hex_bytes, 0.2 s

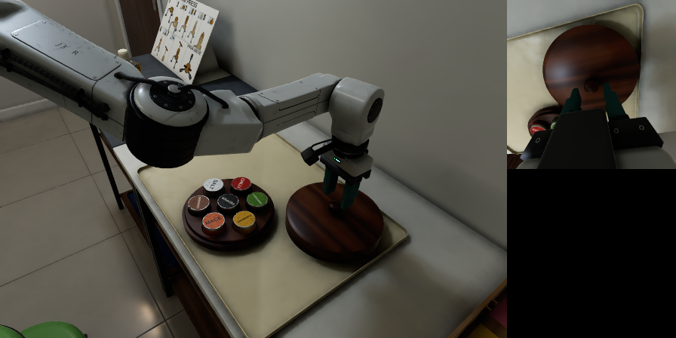R 187 520 547, 0 100 0, 54 0 -84, 44. Base. Camera 1469, 0 63 77, 100 0 0

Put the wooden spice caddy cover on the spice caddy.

7F280091D8298027FFCF5800800800
